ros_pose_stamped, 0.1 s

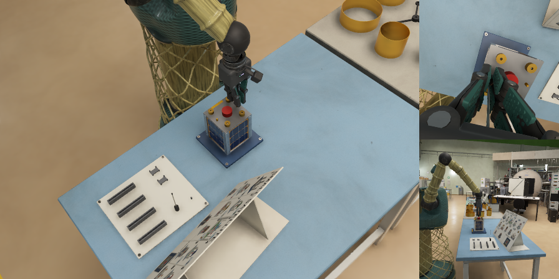R 610 -154 1068, 0 0 -100, 18 -98 0, 7. Base. Camera 1339 -561 2056, -53 22 -82, 49 87 -8
pose: {position: {x: 0.6100, y: -0.1540, z: 1.0679}, orientation: {x: -0.996, y: -0.093, z: -0.002, w: 0.001}}
gripper: {position: 0.0071}
base: {forward: 0.0000, left: 0.0000, turn_left: 0.000}

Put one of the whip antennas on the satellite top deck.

pose: {position: {x: 0.6102, y: -0.1543, z: 1.0620}, orientation: {x: -0.996, y: -0.092, z: 0.002, w: 0.004}}
gripper: {position: 0.0000}
